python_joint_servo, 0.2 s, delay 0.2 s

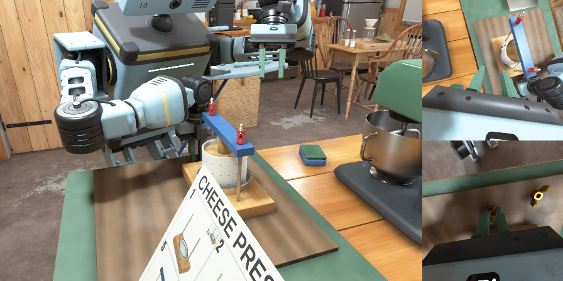R joints 110 25 -85 122 -97 95 -68, 378 -58 30, -2 0 -100, 27 96 0, 15. L joints 127 29 -62 101 88 -92 -154, 535 62 288, 35 -36 -86, -73 -68 -1, 34. Torso joints 355. Base. Camera 1060 -555 476, -71 57 -42, 63 78 0
right.servo_j([1.926, 0.438, -1.479, 2.124, -1.687, 1.667, -1.194])
right.gripper.move(0.015)
left.servo_j([2.221, 0.506, -1.086, 1.769, 1.531, -1.609, -2.695])
left.gripper.move(0.034)
torso.move(0.355)
base.move(0.000, 0.000, 0.000)

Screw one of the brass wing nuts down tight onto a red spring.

right.servo_j([1.959, 0.431, -1.442, 2.165, -1.631, 1.698, -1.145])
right.gripper.move(0.000)
